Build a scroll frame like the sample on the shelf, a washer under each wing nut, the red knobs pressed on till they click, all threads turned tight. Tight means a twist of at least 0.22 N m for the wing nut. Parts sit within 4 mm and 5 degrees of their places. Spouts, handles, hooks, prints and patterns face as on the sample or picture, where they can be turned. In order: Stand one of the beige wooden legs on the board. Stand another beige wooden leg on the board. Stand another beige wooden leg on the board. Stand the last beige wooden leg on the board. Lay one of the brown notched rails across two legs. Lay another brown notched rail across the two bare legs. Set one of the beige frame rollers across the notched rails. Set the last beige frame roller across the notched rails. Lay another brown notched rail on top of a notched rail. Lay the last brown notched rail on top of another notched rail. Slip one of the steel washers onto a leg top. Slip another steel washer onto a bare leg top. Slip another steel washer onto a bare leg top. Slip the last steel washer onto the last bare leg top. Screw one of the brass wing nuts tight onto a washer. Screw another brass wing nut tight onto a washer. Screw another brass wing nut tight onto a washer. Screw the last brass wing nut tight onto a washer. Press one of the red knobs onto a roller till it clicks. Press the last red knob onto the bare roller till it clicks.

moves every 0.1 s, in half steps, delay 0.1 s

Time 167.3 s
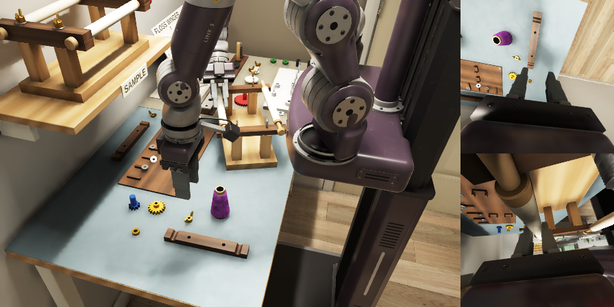C539 R491641482506571430599501510021e511536512 L477624379501600500474500403038e513506385

R502498500
hold
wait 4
R502498500500500500511
hold
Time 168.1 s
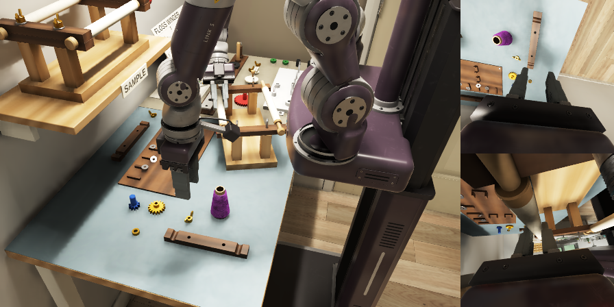C539 R491641482506571430600501510021e510536512 L477624379501600500474500403038e513506385

hold
R503490504
R501476510
R502464514
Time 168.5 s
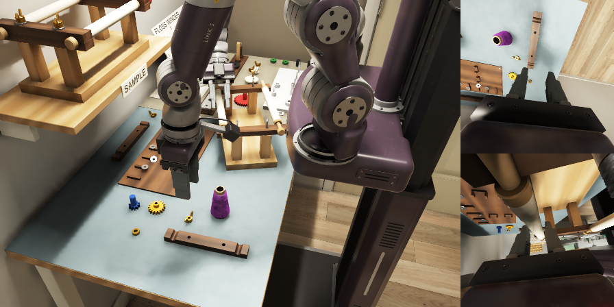C539 R491640483507571430600501510032e511536512 L477624379501600500474500403038e513506385

R502460516
R502468512
hold
R500496502
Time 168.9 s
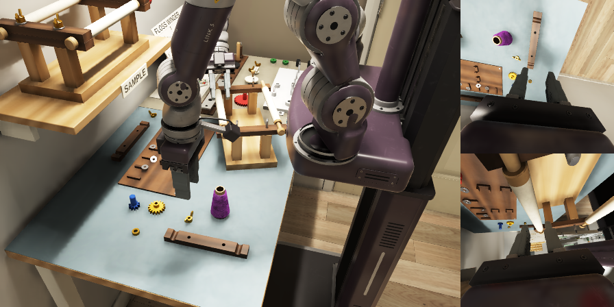C539 R491633485506571430600501510032e515531512 L477624379501600500474500403038e513506385

hold
hold
R486496502499506508500 L506512501
R462492505497516519500 L513536504500502500500
